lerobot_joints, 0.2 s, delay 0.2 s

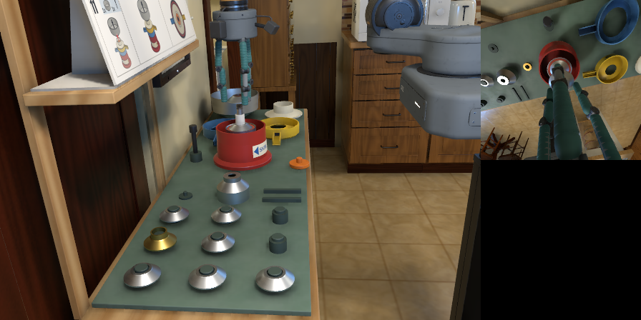R joints 45 -46 24 107 -15 58 -44, 522 -101 177, 1 0 -100, 50 -87 0, 56. Torso joints 830. Camera 374 932 434, 14 -92 -38, -99 -12 -6
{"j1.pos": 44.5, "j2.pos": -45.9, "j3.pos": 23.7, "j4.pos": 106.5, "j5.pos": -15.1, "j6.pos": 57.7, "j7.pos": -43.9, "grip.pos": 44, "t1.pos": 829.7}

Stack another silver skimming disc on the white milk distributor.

{"j1.pos": 45.0, "j2.pos": -46.5, "j3.pos": 26.6, "j4.pos": 108.5, "j5.pos": -13.4, "j6.pos": 51.9, "j7.pos": -42.1, "grip.pos": 40, "t1.pos": 829.7}
